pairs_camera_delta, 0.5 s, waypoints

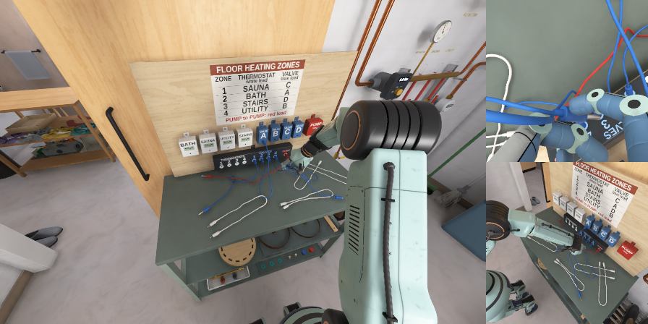R 227 30 820, -30 49 82, -64 -74 20, 20, tips 0 28 99, 13 4 134, -13 4 134. Base. Camera 685, 0 -75 -66

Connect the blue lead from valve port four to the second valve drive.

position x=-28 y=-85 z=+8 rotation rx=-1.4 ry=+16.2 rz=+12.9 grip=-15 thumb thumb_x=+0 thumb_y=+0 thumb_z=+0 index index_x=-10 index_y=-2 index_z=-5 middle middle_x=+9 middle_y=-1 middle_z=-4
